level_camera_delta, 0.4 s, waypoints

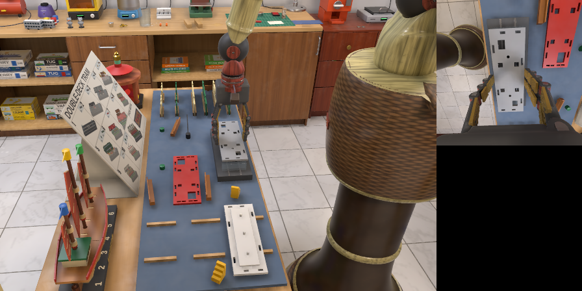R 44 635 1000, 0 100 0, -100 0 -10, 73. Base. Camera 711, 1 56 83, 100 -1 0

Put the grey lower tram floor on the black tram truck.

R499499499500500500488 B500500500
